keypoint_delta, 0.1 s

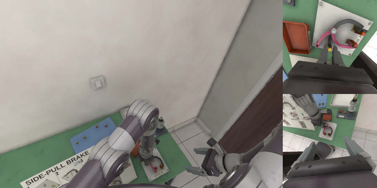R 235 655 239, -55 75 36, 62 8 78, 94. L 24 866 308, -1 100 0, 54 1 -84, 18. Base. Camera 909, 0 70 72, 100 0 0

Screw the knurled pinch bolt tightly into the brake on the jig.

R499499500501501500501500500 L500499501490499515510499485 B500500500
